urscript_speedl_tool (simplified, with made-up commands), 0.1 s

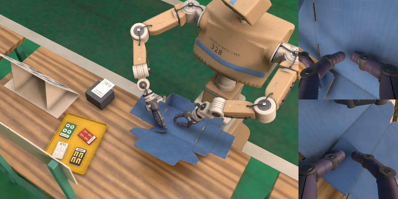R 69 1437 864, 42 61 -67, 32 -79 -52, 9, tips 0 -13 146, 0 12 147. L 156 1462 897, -54 81 20, 76 58 -29, 6, tips 0 11 144, 0 -12 147. Base. Camera 2333, 0 81 58, 100 0 0

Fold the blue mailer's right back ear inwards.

right: speedl(in_tool([0.070, -0.043, -0.096, -0.14, 0.23, -0.17]), a=5)
right: rq_move(237)
right: set_thumb([0.000, 0.000, 0.000])
right: set_index([0.000, 0.000, 0.000])
left: speedl(in_tool([0.000, 0.000, 0.000, 0.00, 0.00, 0.00]), a=5)
left: rq_move(186)
left: set_thumb([0.000, 0.000, 0.000])
left: set_index([0.000, 0.000, 0.000])
set_base([0.000, 0.000, 0.00])
